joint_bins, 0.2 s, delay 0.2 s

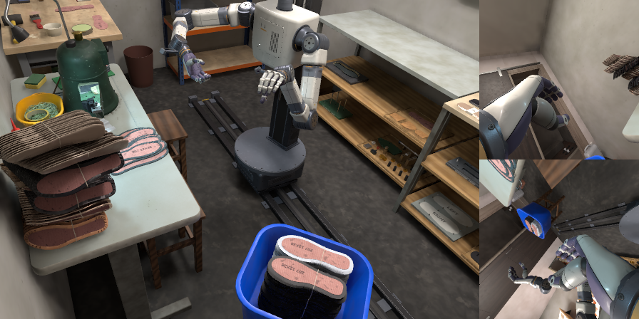R joints 72 52 -77 105 -42 40 -72, 518 -24 940, -3 95 31, 11 31 -94, 47, tips 15 16 124, 21 78 125, 4 78 125, -13 78 122, -28 80 110. L joints 20 20 7 132 -16 -56 22, 571 387 1031, 82 39 -42, -38 -17 -91, 40, tips 15 -19 124, 21 -74 126, 4 -74 125, -12 -75 121, -28 -76 109. Torso joints 540. Base. Camera 1431 1149 1706, -54 -53 -65, -74 67 6

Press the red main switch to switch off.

128 128 128 127 128 128 127 124 128 128 128 128 128 128 128 128 128 128 128 128 128 128 128 128 128 128 128 128 128 128 106 128 128 128 128 128 128 128 128 128 128 128 128 128 128 128 128 126 115 108
